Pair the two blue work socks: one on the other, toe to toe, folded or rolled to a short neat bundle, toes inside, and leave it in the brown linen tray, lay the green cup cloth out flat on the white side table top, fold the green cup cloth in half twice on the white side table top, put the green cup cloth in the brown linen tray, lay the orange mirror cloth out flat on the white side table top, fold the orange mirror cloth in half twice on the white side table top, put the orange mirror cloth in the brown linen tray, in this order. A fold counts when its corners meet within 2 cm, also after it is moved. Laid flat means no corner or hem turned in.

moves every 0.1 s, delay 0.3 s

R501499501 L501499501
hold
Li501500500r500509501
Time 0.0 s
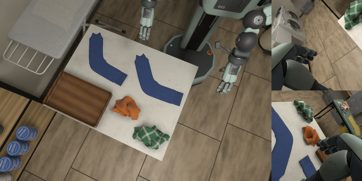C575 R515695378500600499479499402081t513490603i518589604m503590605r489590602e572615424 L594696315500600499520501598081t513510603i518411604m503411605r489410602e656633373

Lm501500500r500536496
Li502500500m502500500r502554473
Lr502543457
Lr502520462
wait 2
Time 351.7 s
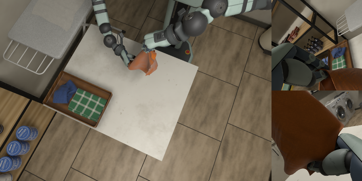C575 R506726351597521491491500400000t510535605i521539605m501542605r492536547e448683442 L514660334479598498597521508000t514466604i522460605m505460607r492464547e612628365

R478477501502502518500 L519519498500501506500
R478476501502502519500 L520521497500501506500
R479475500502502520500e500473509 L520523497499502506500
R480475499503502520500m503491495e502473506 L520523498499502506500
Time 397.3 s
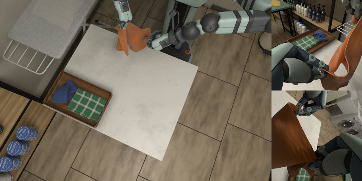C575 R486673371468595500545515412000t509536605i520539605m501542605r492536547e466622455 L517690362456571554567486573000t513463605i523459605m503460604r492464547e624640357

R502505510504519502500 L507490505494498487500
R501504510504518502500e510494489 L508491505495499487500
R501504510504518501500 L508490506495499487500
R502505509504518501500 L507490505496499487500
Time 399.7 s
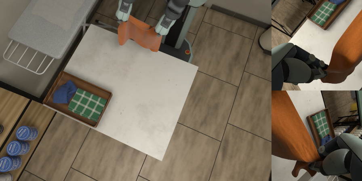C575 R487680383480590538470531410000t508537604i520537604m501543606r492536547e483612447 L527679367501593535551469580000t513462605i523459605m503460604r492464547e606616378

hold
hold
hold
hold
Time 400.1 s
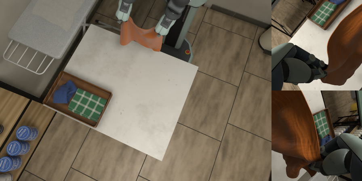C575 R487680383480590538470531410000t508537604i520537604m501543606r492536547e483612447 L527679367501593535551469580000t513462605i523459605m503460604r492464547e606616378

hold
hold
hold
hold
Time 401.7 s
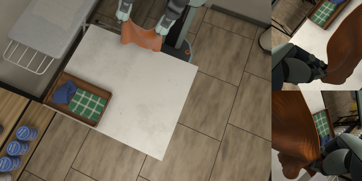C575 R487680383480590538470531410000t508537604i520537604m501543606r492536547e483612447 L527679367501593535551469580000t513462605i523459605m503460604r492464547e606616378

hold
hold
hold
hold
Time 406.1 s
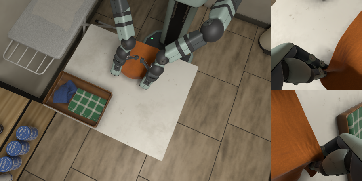C575 R470759351478589541471534411000t508537604i520537604m501543606r492536547e481659403 L512759331504593537551466579000t513462605i523459605m503460604r492464547e577668359

R500502499499500500500 L500502499
hold
hold
hold
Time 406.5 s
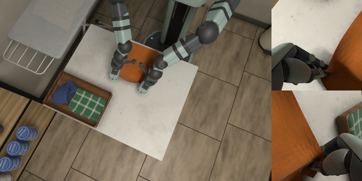C575 R469762347480590538471532410000t508537604i520537604m501543606r492536547e481663402 L511762327502594535552469580000t513462605i523459605m503460604r492464547e575672360

hold
R496500500499502498500 L502500500
R493500500498504497500 L503500499500499501500
R491500500498505496500 L504500498
R493500500498504496500 L503500499
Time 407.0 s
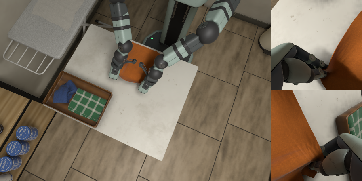C575 R469762347480590538470531410000t508537604i520537604m501543606r492536547e481663402 L511762328502594535551469580000t513462605i523459605m503460604r492464547e576672360

R496500501
L502500500
hold
R500499501
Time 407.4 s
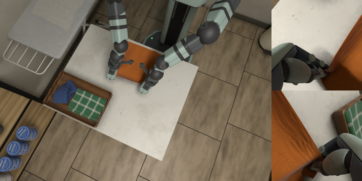C575 R466762346488592536467531411000t508537604i521537604m501543606r492536547e478664404 L511762327501594535551470580000t513462605i523459605m503460604r492464547e576672359

hold
R500499502t507518492i496494497 L503500501t502481491i494510495m501507496
R501499504t506507497i499502500m503497497r500499503 L504499503t501492496i496503498m501500499r500501503
R501498505t505492500i500513502m504508499r500498505 L504498504t500508499i498492500m501488501r500503506
R501498505t505485501i501517501m502512500r500497506 L504498504t499516500i498487500m501484501r500501505
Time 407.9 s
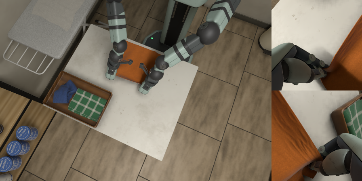C575 R466762347488592536467531411000t508537604i520537604m501543606r492536547e478664404 L511762327501594535551469580000t513462605i523459605m504460604r492464547e576672359

R502498504t504483501i501519501m501512500r500499505 L503498504t499518501i499488500m501483502r500501505
R503498504i500511500m501508500r500500504 L503498504i498491500
R503498504t500496500i499509500m501503500 Lt500505500i499496500m500497500
L502499502t500501500i499499500m500501500r500500501
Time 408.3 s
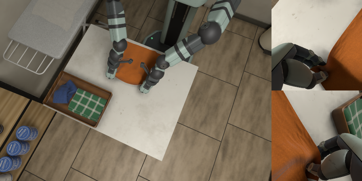C575 R466762348488592536467530411015t512526604i520552605m504554605r492533553e477663405 L512762328501594535551469580016t513474604i521447606m505445605r492466553e578670358

R501499502i500505500 L502499502t500499500
Li500501500
Rt500501500i500506501
Rt500505499i500501500m500498499r500500499
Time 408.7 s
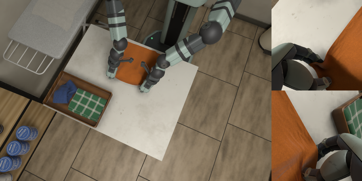C575 R466761349488592536467530411024t513521604i519559605m505557605r492533555e476662405 L513762329501594535551470580023t513479604i520443606m505443605r492466555e578670358

Rt501510498i500497500m500495498r500500498
Rt501510498i500496500r500500497
hold
Rt499492502i501500501m500504502r500500499
R500499500i501500501m500504502r500500503 L501499500
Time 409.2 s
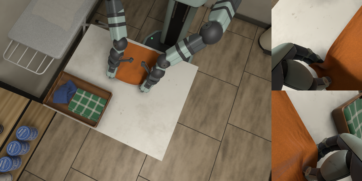C575 R466761349488592536467530411016t513528603i519558605m505554604r492534554e476662405 L513762329501594535551470580022t513478604i520444606m505443605r492466555e578670358

R495499496 L500498494
R489498492t500497500 L500496489
R486495490i500501500 L500493486
R487489491 L500488488
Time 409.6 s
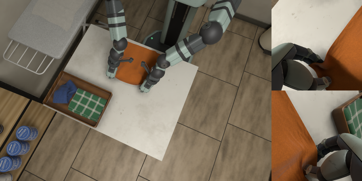C575 R466761349488592536467530411020t512524605i520556605m505556605r492533554e477662405 L513762328501594535551469580022t513478604i520444606m505443605r492466555e578670358

R492478494 L501479492
R497470497 L502471496
R500470500 L502472499
R500477500 L502478500e501493500
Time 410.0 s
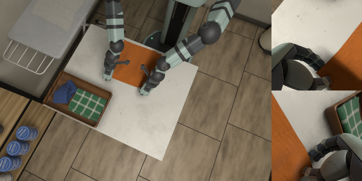C575 R460759345488592536467531411022t512522604i520557605m505556605r492534556e477662405 L512758323501594535551469580022t513478604i520444606m505443605r492466555e577669359

R500488500e500499500 L501489500
R500496500
hold
L501499501
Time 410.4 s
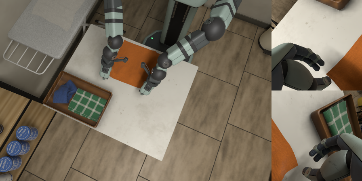C575 R460748344488592536467530411022t512522604i520557605m505556605r492534556e477656406 L513748322501594535551470580022t513478604i520444606m505443605r492466555e579664358

hold
hold
R502498501 L502499502
R502498501 L502499502
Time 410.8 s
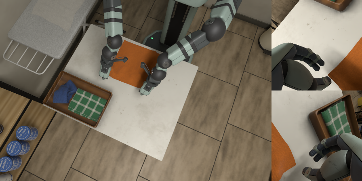C575 R459748344488592536467531411022t512522604i520557605m505556605r492534556e477656406 L512748322501594535551469580022t513478604i520444606m505443605r492466555e579664358

hold
hold
R502499501500499500500 L502499503500501500500
R505499501499494500500t500496500i500504500m500504500 L501498511499506500500t500504500i500496500m500497500
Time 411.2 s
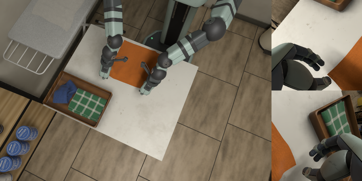C575 R460747344488592536467531411022t512522604i520557605m505556605r492534556e477656406 L513748322501594535551469580022t513478604i520444606m505443605r492466555e579663358

R509499501497489499500t500495500m500505500 L500498520497512500500t500505500i500495500m500496500
R512499500496485498500 L500499526496515501500t500504500
R513499500495483498500 L500499529496517501500
R513498499496483497500 L500499529496518502500
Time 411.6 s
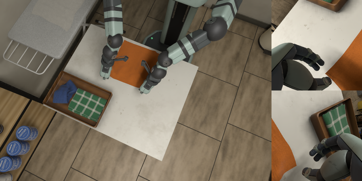C575 R461747344485593534474529408027t512519604i520560605m505559605r492534556e476655408 L512748326504594533558471576027t513481604i520441606m505441605r492466555e580661358

R512499499496483497500 L500499529496518502500
R512499499496483497500 L500499529497517502500
R512499500496483497500 L499499528497517502500
R512499500497483496500 L500499529497517502500
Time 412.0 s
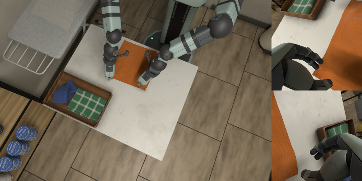C575 R466747343482595524499524403031t512518604i520561605m505561605r492534556e472653411 L512748337510596525576477561031t513482604i520439606m505439605r492466555e583656358

R512499500497483496500 L500499529496517502500
R512499499497483496500 L500499528497517503500
R512499499497483496500 L500499529497518503500
R512499499497483496500 L500499528497517504500
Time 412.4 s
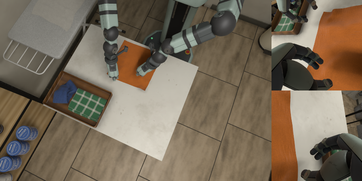C575 R471747342481597514524519405031t512517604i520561605m505561605r492534556e469653414 L512747349512598517589481541031t513482604i520439606m505439605r492466555e584653359

R512499499498483496500 L500499529497517504500e501500499
R512499499498483495500 L501499528498517503500
R512499498498482495500 L501499528498517503500
R511499499499483495500e499512497 L500499528498517504500
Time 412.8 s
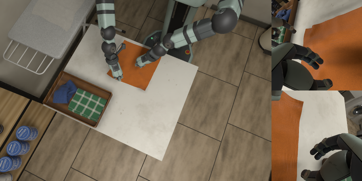C575 R476747341484599506548513413031t512517604i520561605m505561605r492534556e467654415 L511747360511599510597487518031t513482604i520439606m505439605r492466555e584651359

R511499499499483496500e501511496 L500499528498517504500
R512499499499483495500e502513494 L501499528499517504500
R512499498500482495500 L501499528499517504500
R512499498500483495500 L501499527499517504500
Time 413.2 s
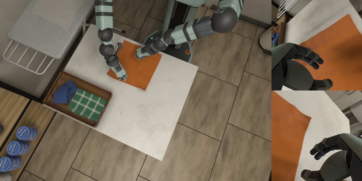C575 R480747340490600501569508428031t512517604i520561605m505561605r492534556e467657415 L511747372508600504600492494031t513482604i520439606m505439605r492466555e583651360

R512499498500483496500 L501499527499517504500
R511499499500485496500 L501499524500514504500
R509499499501488497500 L501499520500512504500
R505499500501493498500 L501499512500507502500
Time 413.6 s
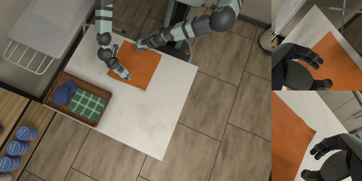C575 R485747339497600499585502448031t512517604i520561605m505561605r492534556e469662411 L510747383503600501595497470031t513482604i520439606m505439605r492466555e582650361

R503499500500497499500
hold
hold
hold
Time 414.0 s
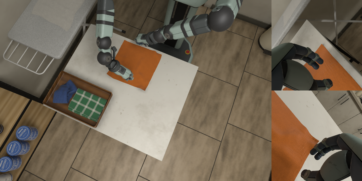C575 R487747338500600500591500459031t512517604i520561605m505561605r492534556e471665409 L510747388500600501591500459031t513482604i520439606m505439605r492466555e581651361

hold
L501500500
hold
L501500500
L501500500
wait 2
R501511500 L500511501500501500500
R501523498500500501500 L500523502499501500500
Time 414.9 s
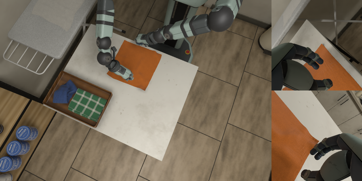C575 R487747338500600500591500459031t512517604i520561605m505561605r492534556e471665409 L510748388500600501591500459031t513482604i520439606m505439605r492466555e581651361

R501530498 L500529502499501500500
R502528497500501501500 L500527502499501500500
R502522499 L501522502
R502514500 L501514501
